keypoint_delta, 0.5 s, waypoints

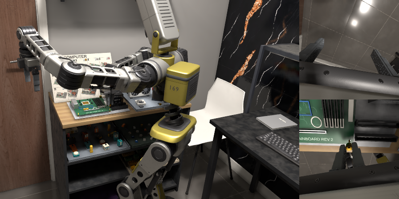R -184 730 1517, 0 100 0, 75 0 66, 15. L -464 466 1108, 0 100 0, 61 0 -79, 110. Base. Camera 798, 3 41 91, 100 -7 0

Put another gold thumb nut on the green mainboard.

R501515501503500504496500498 L500500500 B500500500
